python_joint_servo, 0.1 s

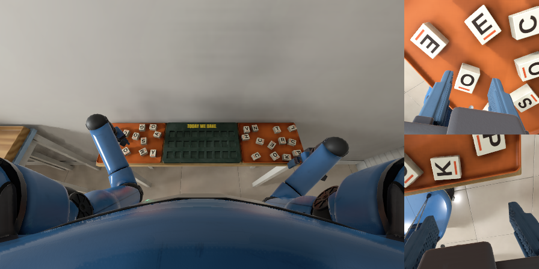R joints 48 2 110 0 -111 -48, 320 -480 75, 0 0 -100, 0 -100 0, 94. L joints 30 9 98 0 -107 16, 431 421 61, -1 1 -100, 73 -69 -1, 48. Torso joints 754. Base. Head 0 62. Camera 95 0 821, 47 0 -88, 0 -100 0
right.servo_j([0.833, 0.030, 1.915, -0.001, -1.945, -0.833])
right.gripper.move(0.094)
left.servo_j([0.526, 0.155, 1.717, -0.009, -1.874, 0.285])
left.gripper.move(0.048)
torso.move(0.754)
base.move(0.000, 0.000, 0.000)
head.move(-0.001, 1.082)

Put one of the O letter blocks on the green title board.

left.servo_j([0.431, 0.233, 1.599, 0.004, -1.832, 0.724])
